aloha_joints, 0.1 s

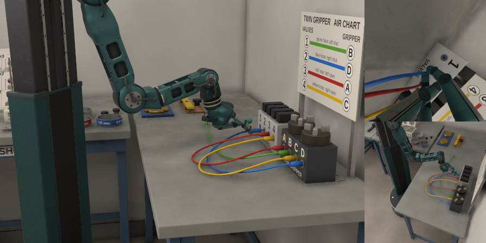R joints -47 10 95 -2 -91 6, 435 358 53, 62 53 -58, 44 38 81, 21, tips 0 35 135, 10 6 159, -7 4 158. Torso joints 722. Base. Camera 909 -1158 526, -41 87 -27, 90 43 -1
[-0.822, 0.182, 1.666, -0.030, -1.596, 0.100, 0.14, 0.000, 0.035, 0.135, 0.010, 0.006, 0.159, -0.007, 0.004, 0.158, 0.722, 0.000, 0.000, 0.000]

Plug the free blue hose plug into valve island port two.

[-0.816, 0.210, 1.630, -0.028, -1.587, 0.095, 0.04, 0.000, 0.036, 0.135, 0.000, 0.000, 0.154, 0.004, -0.003, 0.152, 0.722, 0.000, 0.000, 0.000]
